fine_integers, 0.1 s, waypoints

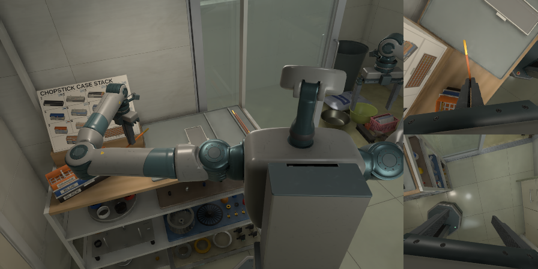R 469 -377 278, 0 0 -100, 0 -100 0, 128. L 407 651 148, 1 -1 -100, -44 -90 0, 4. Base. Camera -570 186 951, 78 11 -61, 8 -99 -7
46869,-37739,27824,-31404,2,27,12800,40666,65125,14802,30556,-7083,141,439,0,0,0

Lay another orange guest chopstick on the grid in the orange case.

46893,-37815,27785,-31408,3,15,12800,29194,82224,14802,29252,-11490,86,0,-2,2,4
